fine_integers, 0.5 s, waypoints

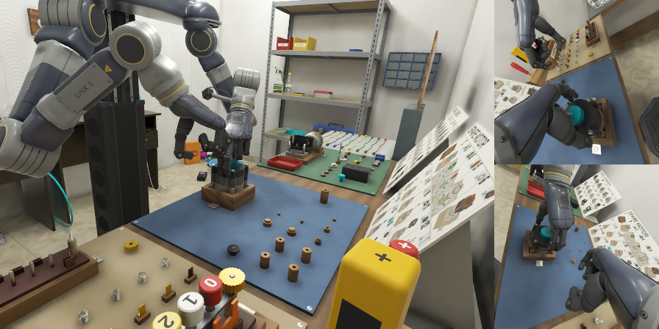R 407 -163 153, 0 0 -100, 58 81 0, 23, tips 16 21 106, 17 74 108, 6 44 74, -10 40 66, -21 39 60. L 367 -11 97, 0 1 -100, -39 92 1, 86, tips 15 4 124, 24 -97 125, 6 -97 126, -10 -40 66, -22 -40 59. Base. Camera 764 -585 332, -49 82 -32, 85 53 6
40730,-16266,15342,-9601,-29891,-55,2296,1648,2072,10644,1660,7357,10792,643,4380,7402,-1009,4007,6577,-2108,3921,5958,36743,-1122,9660,-6242,30773,92,8632,1501,406,12424,2397,-9713,12520,643,-9741,12550,-956,-4047,6624,-2167,-3956,5907,0,0,0

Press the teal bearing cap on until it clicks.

40725,-16265,15346,-9601,-29890,-52,2333,1650,2065,10646,1635,7418,10721,644,4381,7412,-1016,4017,6531,-2098,3881,5886,36774,-1095,11672,-6232,30766,88,8621,1513,421,12425,2392,-9734,12516,637,-9762,12550,-956,-4049,6638,-2141,-3954,5860,13,1,0
